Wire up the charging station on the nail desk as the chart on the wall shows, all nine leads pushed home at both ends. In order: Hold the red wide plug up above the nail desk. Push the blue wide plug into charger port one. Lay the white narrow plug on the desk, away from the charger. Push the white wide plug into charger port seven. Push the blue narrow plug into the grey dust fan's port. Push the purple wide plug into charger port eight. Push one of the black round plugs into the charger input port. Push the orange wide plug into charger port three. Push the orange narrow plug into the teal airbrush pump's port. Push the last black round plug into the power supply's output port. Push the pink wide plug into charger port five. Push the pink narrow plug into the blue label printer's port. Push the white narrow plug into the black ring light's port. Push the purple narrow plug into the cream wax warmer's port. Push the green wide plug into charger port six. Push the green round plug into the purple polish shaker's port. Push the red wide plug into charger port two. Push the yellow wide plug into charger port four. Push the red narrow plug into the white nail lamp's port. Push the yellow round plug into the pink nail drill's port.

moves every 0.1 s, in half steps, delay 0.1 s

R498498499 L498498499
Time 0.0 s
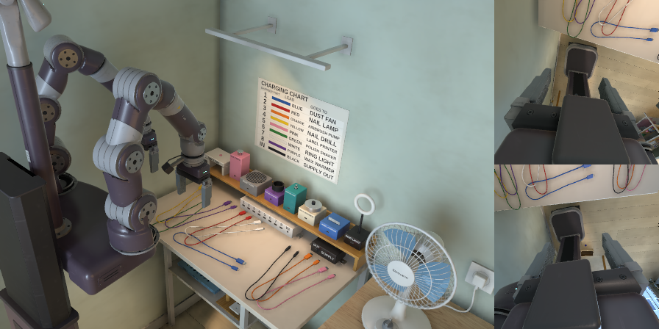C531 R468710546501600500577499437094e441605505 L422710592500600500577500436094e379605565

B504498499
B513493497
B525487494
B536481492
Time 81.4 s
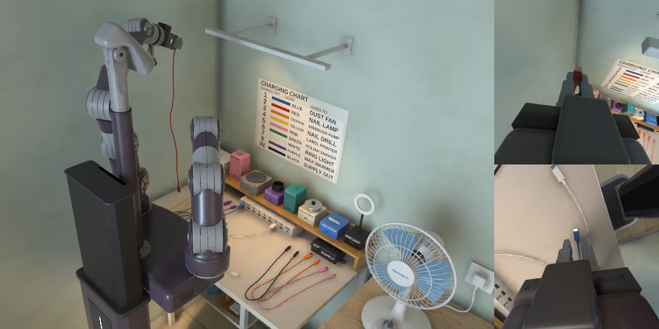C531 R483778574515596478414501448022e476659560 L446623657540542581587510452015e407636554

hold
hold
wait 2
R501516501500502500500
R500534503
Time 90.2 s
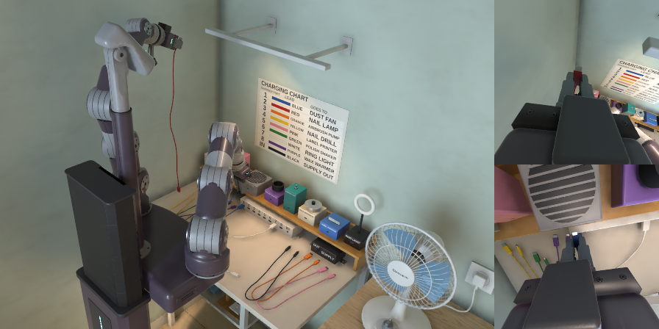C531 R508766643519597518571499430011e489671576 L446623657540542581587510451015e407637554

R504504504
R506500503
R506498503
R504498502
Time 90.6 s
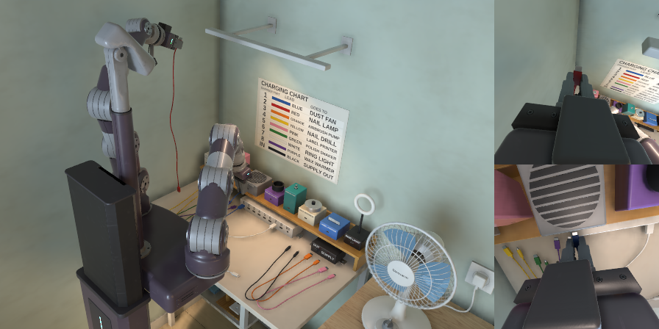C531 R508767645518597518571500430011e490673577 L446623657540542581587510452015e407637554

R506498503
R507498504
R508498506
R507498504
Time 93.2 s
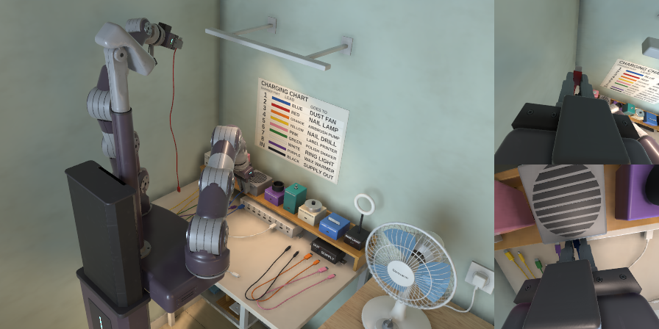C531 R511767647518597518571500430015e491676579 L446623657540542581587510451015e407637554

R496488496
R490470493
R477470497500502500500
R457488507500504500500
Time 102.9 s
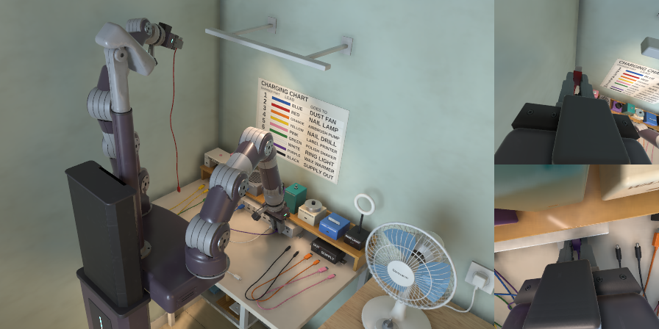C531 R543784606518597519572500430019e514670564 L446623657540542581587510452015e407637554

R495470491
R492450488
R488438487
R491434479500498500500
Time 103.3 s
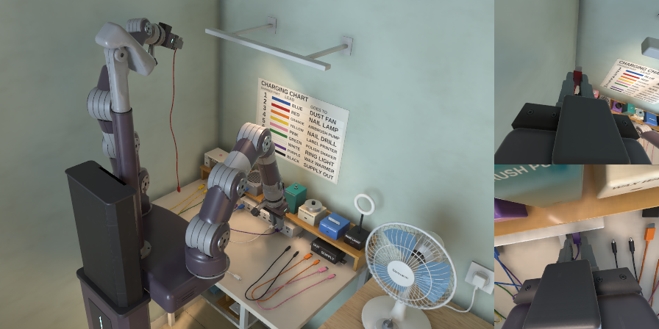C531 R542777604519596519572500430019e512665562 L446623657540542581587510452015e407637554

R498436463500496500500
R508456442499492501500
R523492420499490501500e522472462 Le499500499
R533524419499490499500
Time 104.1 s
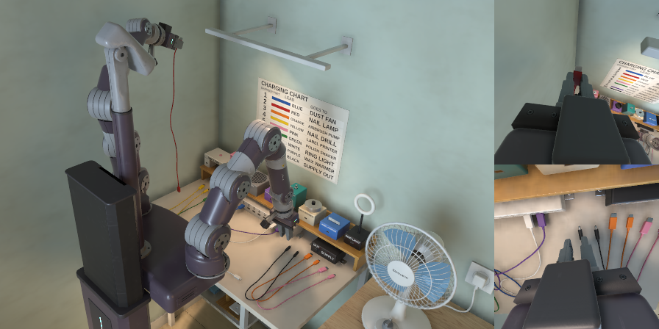C531 R549776584517597520577499437019e518657550 L447623657540542581587510451015e407637554

hold
hold
hold
hold
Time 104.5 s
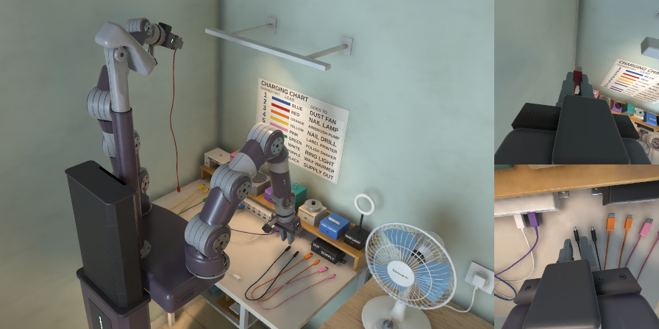C531 R550778582517597519578499437019e520659550 L446623657540542581587510451015e407637554

hold
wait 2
R499514499500500500500
R500530497
R500538497500498500500e507534507 Le499500499
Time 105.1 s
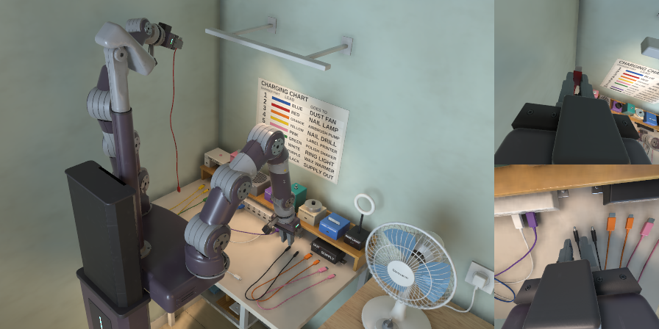C531 R550780582517597519578499437019e521660551 L446623657540542581587510451015e407637554

R500536497e501538499 Le499500499
R499526499e501528499
R500516500e501520501 Le501500501
R501510501e503512503
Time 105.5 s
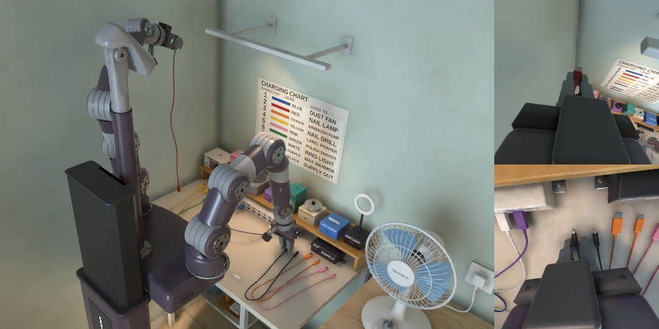C531 R550787582517597519578499438019e522667552 L446623656540542581587510451015e407637554

R503508503e503508503
Re501506501
hold
hold
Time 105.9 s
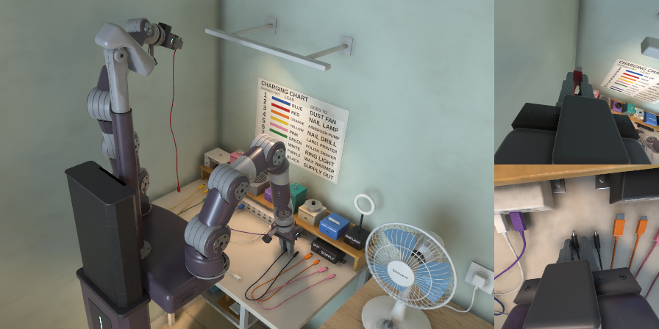C531 R550789582517597519578499438019e522669552 L446623657540542581587510451015e407637554

R500500500500500500481
hold
hold
hold
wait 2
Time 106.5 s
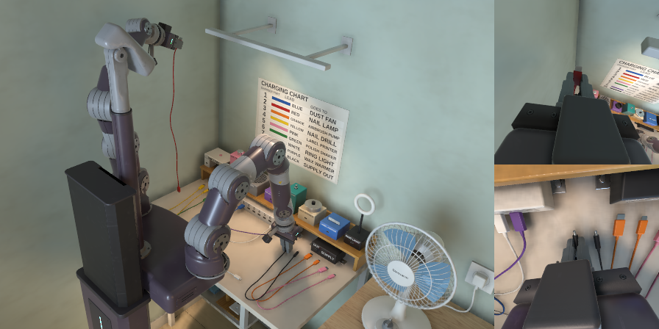C531 R550789583516597519578499438009e522669552 L446623657540542581587510452015e407637554

R497486497499498501500
R493474496500498506500
R490468493498498513500
R489468494498498518500
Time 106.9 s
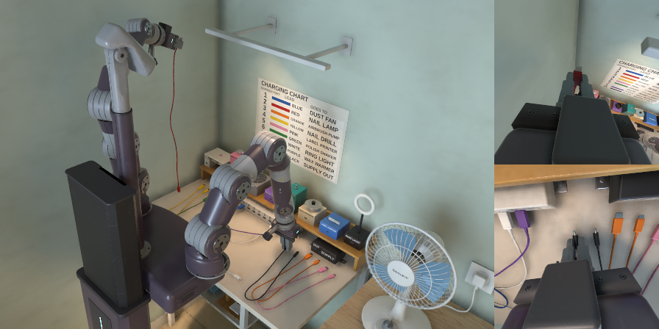C531 R549785582513597519579501439009e522666552 L446623657540542581587510451015e407637554

R489464491498498516500
R490458496500500508500
R493464515501506499500
R492476538500510492500
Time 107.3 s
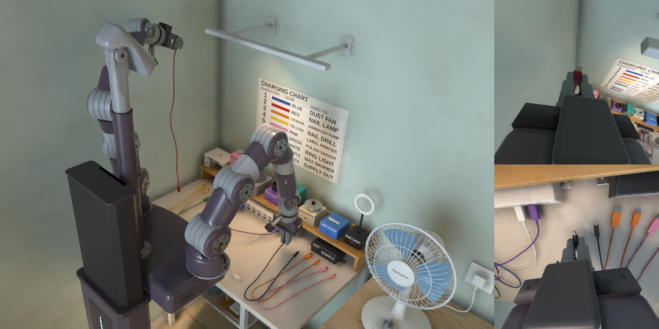C531 R548777581505598518579507439009e522660549 L447623657540542581587511452015e407637554

R490496556499514487500
R486514563500514486500
R485522548502510490500
R484518526503506494500
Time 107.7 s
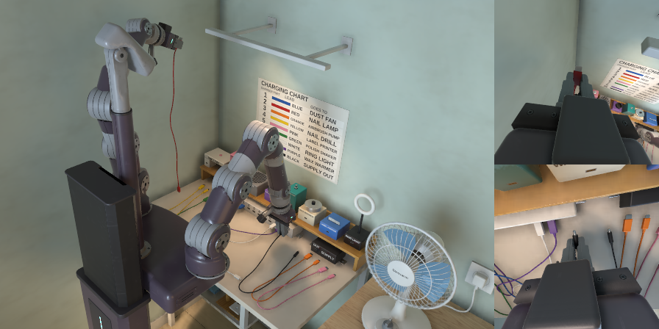C531 R545778593516597516573500432009e517660556 L446623657540542581587510452015e407637554

R490510510
R496502501
hold
hold
hold
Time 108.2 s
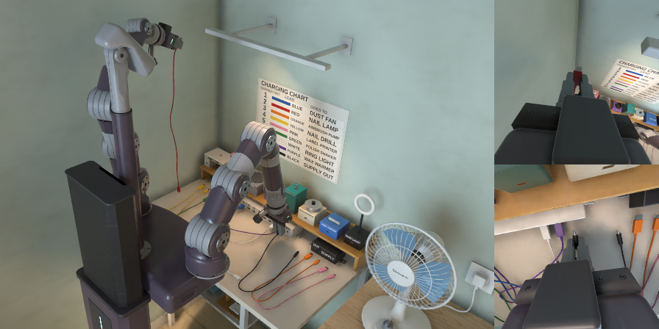C531 R544780595518597517572499430009e515663559 L446623657540542581587510452015e407637554

hold
hold
R503512500
R508524503
R510522504
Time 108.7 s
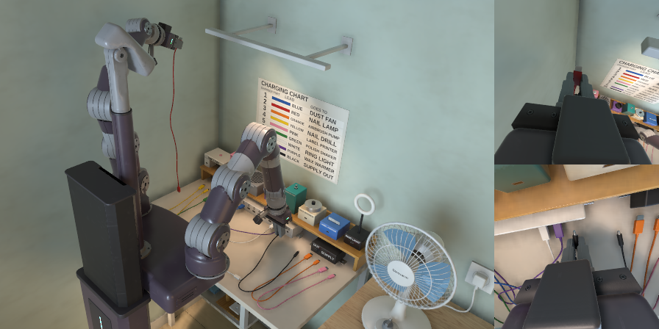C531 R544782595517597517572499430009e516664560 L446623657540542581587510451015e407637554

R507512504
R504504504
R504500504
R507498504
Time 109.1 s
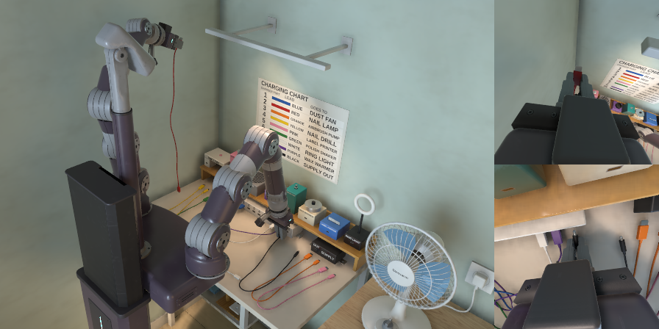C531 R546785597518597517572499430009e518667562 L446623657540542581587510451015e407637554

R508498506
R508498509
R507498507
R508498506
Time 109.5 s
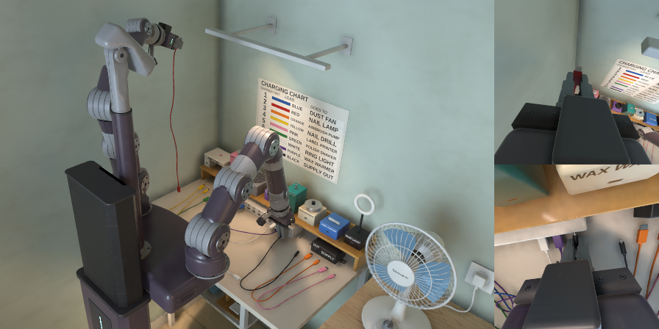C531 R547785598517597517572499430009e518668562 L446623657540542581587510452015e407637554

R506498503
hold
hold
R508498506
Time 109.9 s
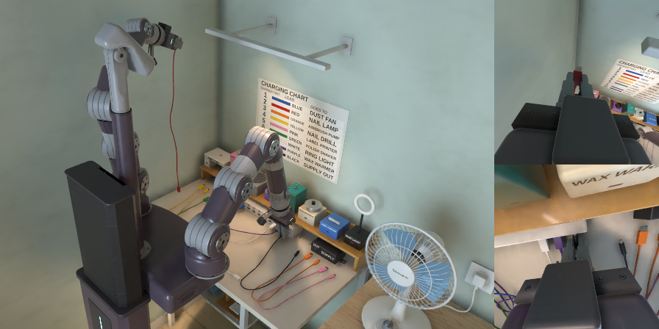C531 R548785598517597517572499430009e519668562 L446623657540542581587510452015e407637554

R511500509
R515500513
R515500513
R515500513
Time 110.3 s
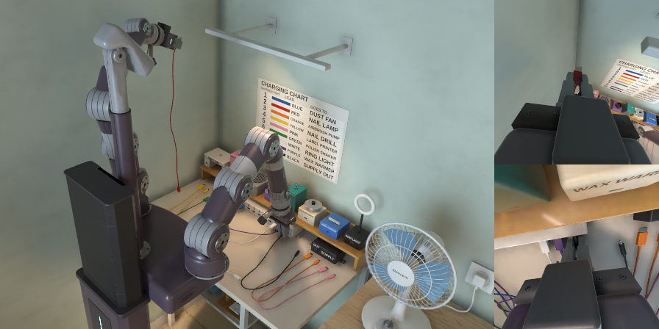C531 R548785599517597516572499430009e519669563 L446622656541541581587510452015e407637554

hold
R507500504
R504500502
R503500500
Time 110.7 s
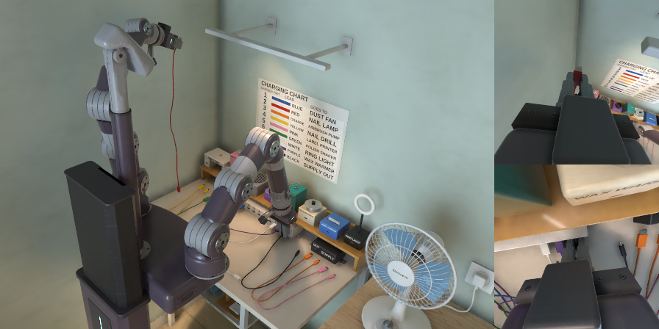C531 R549785600517597516572499430009e519669563 L446623656541542581587510452015e407637554

hold
hold
hold
R504500502500500497510
R504500502500500497504
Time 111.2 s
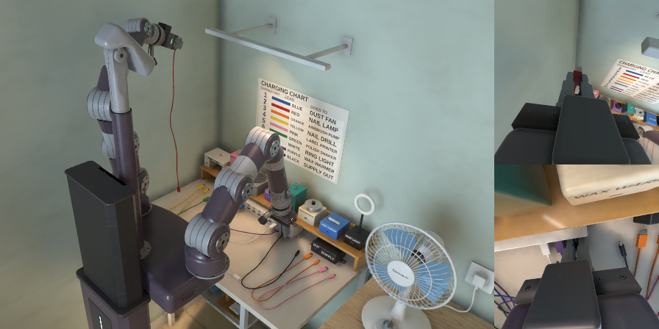C531 R549785600517597517572499430009e519669563 L446623657540542581587510452015e407637554

hold
R499498499
R496486496
R493470493
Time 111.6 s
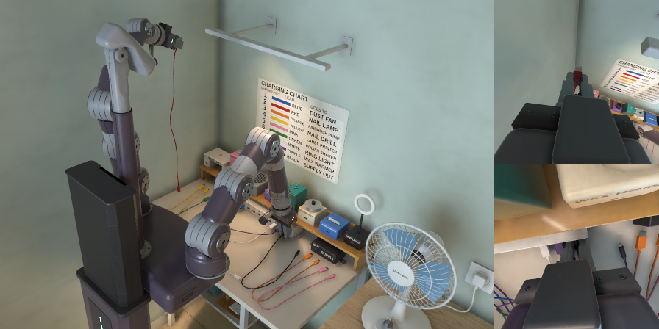C531 R549785600518597517572498430013e519669563 L447623657540542581587510452015e407637554

R492454491
R489442488
R492436483500502500513
R498432474500504500500
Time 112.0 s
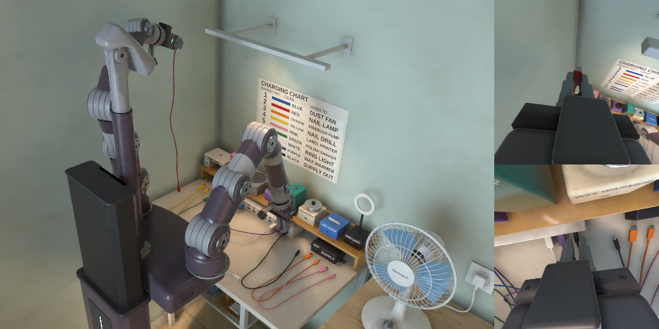C531 R548776599519597517572498430013e516662559 L446623657540542581587510452015e407637554

R515446458500504500500
R540472437499506501500
R558500425499508501500
R564520422500508500500
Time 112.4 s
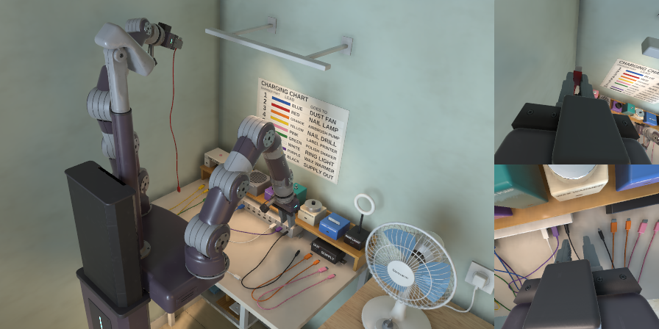C531 R551765590519597517569499428026e514654549 L446623657541542581587510451015e407637554

R558536431500506500500
R547546445499504499500
R535544461
R523534475500502497500
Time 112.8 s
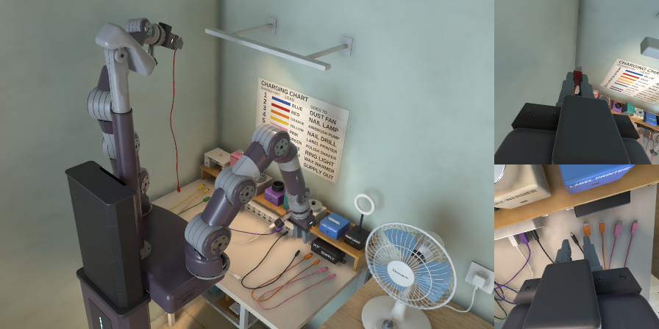C531 R563772576519597516566499425026e524657544 L447623656541542581587510451015e407637554

R513520485
hold
hold
R500500497
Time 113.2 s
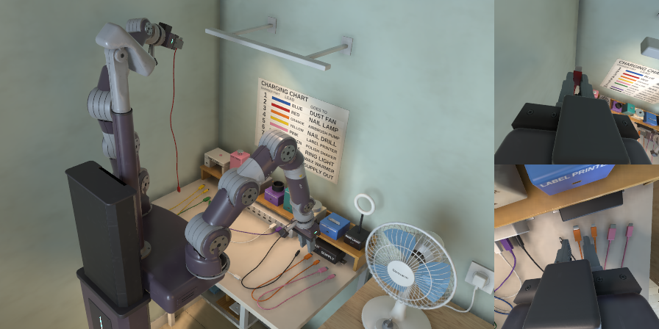C531 R567777572520597516566499425026e529661544 L447623657540542581587510451015e407637554

hold
hold
R499498499
hold
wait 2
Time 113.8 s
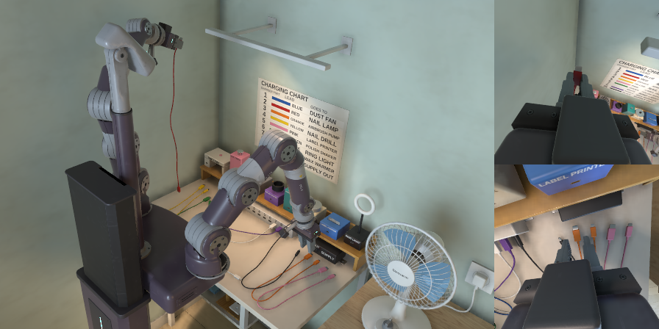C531 R567778572520597516566498425026e529661544 L446623657540542581587510452015e407637554

R500514497500500500497
R500532497
R501538499
R501534499501498501500
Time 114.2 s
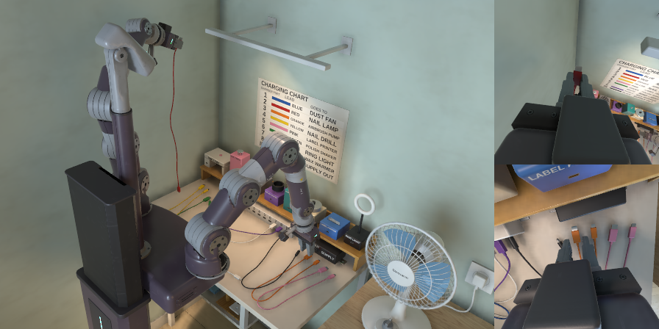C531 R567782572520597516566498425023e531663545 L446623657540542581587510451015e407637554

R501526499
R501518499
R500510500
R500506503
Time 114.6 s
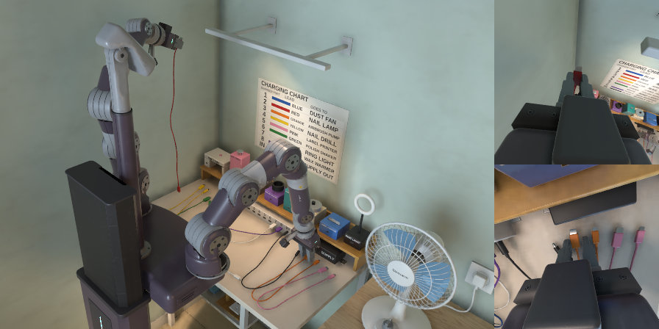C531 R568788572519597516566499425023e533669546 L447623657540542581587510452015e407637554

hold
R500502500
R500500500500500500477
hold
